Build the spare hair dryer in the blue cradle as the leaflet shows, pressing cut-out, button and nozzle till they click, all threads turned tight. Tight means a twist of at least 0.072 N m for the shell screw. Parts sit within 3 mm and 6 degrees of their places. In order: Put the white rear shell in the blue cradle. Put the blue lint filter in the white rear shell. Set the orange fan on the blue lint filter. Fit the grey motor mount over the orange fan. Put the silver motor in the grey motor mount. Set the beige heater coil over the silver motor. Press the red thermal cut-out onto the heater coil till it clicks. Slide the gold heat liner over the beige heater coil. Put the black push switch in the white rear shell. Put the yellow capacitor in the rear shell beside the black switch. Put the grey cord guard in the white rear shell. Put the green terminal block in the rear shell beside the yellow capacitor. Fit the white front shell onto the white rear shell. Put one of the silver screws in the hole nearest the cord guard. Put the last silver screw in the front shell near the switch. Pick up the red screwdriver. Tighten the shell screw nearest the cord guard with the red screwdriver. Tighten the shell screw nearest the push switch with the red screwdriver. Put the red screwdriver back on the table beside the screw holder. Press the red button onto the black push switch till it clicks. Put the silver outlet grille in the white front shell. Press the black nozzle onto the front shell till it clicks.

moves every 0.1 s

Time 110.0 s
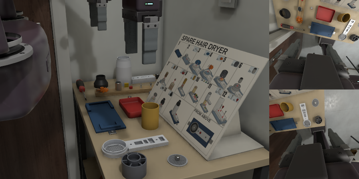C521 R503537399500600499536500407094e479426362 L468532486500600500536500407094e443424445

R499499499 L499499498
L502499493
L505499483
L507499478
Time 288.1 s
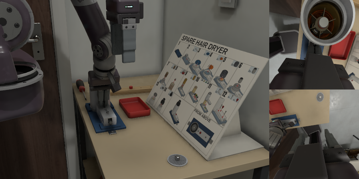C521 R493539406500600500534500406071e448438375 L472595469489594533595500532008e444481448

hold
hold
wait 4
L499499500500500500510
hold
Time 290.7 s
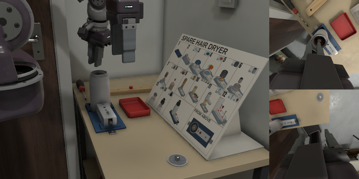C521 R493539406500600500534500406071e448438375 L464563484485597518578523441018e428456459

L489499519490534508500
L488499519490535508500
L489499519490535507500
L489500518490534506500
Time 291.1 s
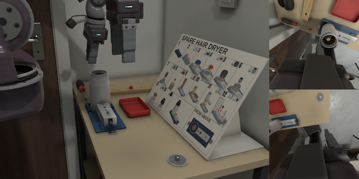C521 R493539406500600500534500406071e448438375 L459563492482598511535516408018e428455466

L490499518490534505500
L489499518489535504500
L489499519489535504500
L489500519489534504503
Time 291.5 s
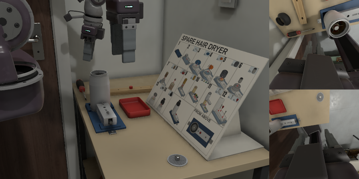C521 R493539406500600500534500406071e448438375 L455563501480598504483500401018e427456472

L489499519489534503500
L489499519488534501500
L489499519488535500500
L489501518488535500503
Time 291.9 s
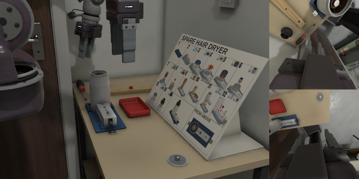C521 R493539406500600500534500406071e448438375 L450563509478598496436483425021e426458479

L490506517488534500500
L491514514489532501500
L494526511493522500500
L496535507497511500500
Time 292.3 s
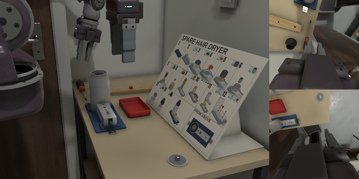C521 R493539406500600500534500406071e448438375 L447570516475596491411474463024e428464487

L497541503
L498543500
L500537499
L500529499501500499500
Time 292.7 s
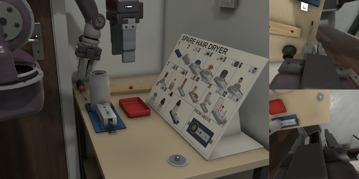C521 R493539406500600500534500406071e448438375 L446586517474596490410473466024e433476493

L499517499
L500507499
L500501499
hold
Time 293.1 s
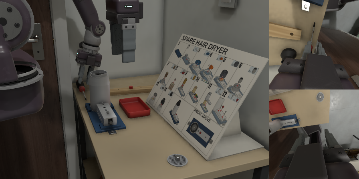C521 R493539406500600500534500406071e448438375 L446593517475596491410474466024e434480494

hold
hold
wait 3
L499508497500501500500
L499517495499503499500
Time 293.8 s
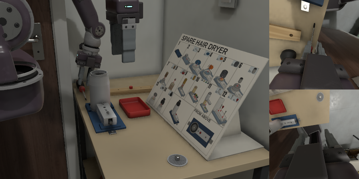C521 R493539406500600500534500406071e448438375 L446594516475596491409474467024e434481494

L499520496
L499519499
L499517500
L499515499
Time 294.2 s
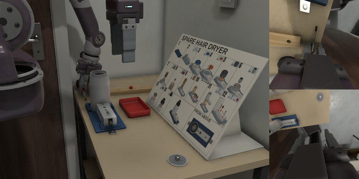C521 R493539406500600500534500406071e448438375 L446603516476597491409474469024e436487496

L500508499
L500502499
hold
hold
hold
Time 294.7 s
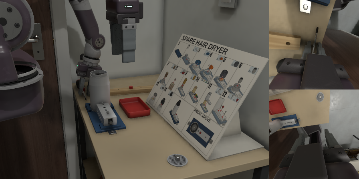C521 R493539406500600500534500406071e448438375 L446606516476597491409474469024e436489496

L499499500500500500476
hold
hold
L500499499
hold
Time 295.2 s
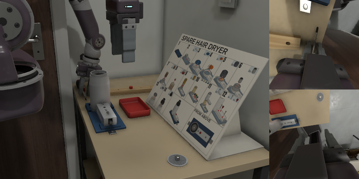C521 R493539406500600500534500406071e448438375 L446606516476597491409474469024e436489496

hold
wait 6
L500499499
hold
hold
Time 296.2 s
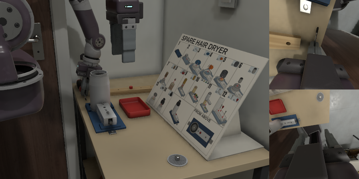C521 R493539406500600500534500406071e448438375 L446606516476597491409474469005e436489496

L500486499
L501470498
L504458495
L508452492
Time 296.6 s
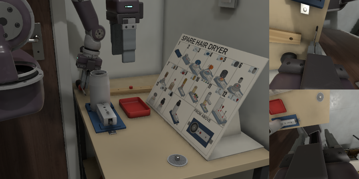C521 R493539406500600500534500406071e448438375 L447595515476597491408475469000e435480493

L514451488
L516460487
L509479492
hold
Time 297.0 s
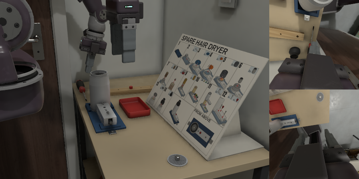C521 R493539406500600500534500406071e448438375 L452579511476597492409474469000e433469486

hold
L498500501500500500510
L493506506501500498508
L488513513501500497516
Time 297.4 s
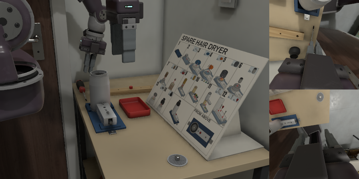C521 R493539406500600500534500406071e448438375 L451580512477597492408475469006e433470487

L483520521502500495500
L480524524502500494500
L485523517502500496500
L493519508
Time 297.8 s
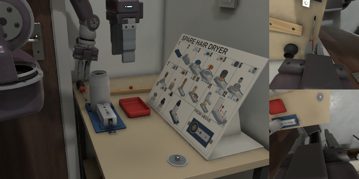C521 R493539406500600500534500406071e448438375 L445589520483598493407482468016e429475495

L498512502
L499505499501500500503
L500501499
hold
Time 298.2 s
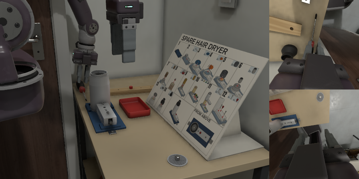C521 R493539406500600500534500406071e448438375 L444594521483598494407482468019e430478496

hold
hold
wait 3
L500507496
L501516493499501499500
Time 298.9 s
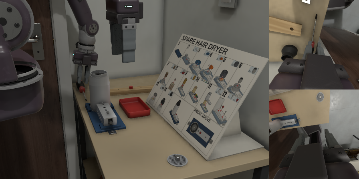C521 R493539406500600500534500406071e448438375 L444595521483598495407483468019e430479496

L501520495
L500519498
L499517498
L499515499
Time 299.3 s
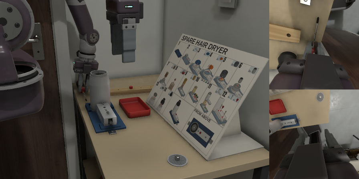C521 R493539406500600500534500406071e448438375 L444604519484598494407483469019e432486498

L499509499
hold
hold
hold
L499499499500500500481
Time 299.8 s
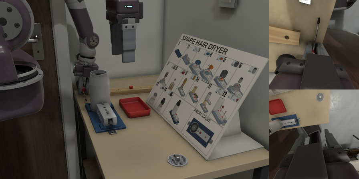C521 R493539406500600500534500406071e448438375 L444606519484599494407483469019e433488498

hold
hold
L500499500
hold
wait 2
